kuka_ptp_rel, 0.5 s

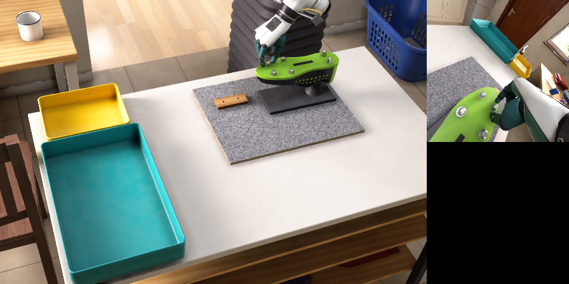R joints 37 10 74 -28 -102 71, 531 -414 1010, 0 1 -100, 9 -100 -1, 12, tips 15 28 124, 15 65 125, 6 45 64, -10 41 58, -22 41 52. Torso joints 442. Base. Camera 1707 -1241 2097, -62 34 -71, 45 89 4

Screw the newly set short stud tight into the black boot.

PTP_REL {A1 -12.18, A2 15.93, A3 18.77, A4 41.22, A5 16.35, A6 -45.48}
GRIP(11.9)
SET_thumb({thumb_x -0.1, thumb_y 1.2, thumb_z 0.0})
SET_index({index_x 0.1, index_y -1.2, index_z 0.0})
SET_middle({middle_x 0.1, middle_y -0.9, middle_z 6.2})
SET_ring({ring_x 0.2, ring_y -0.3, ring_z 3.3})
SET_little({little_x -0.4, little_y -1.4, little_z 4.2})
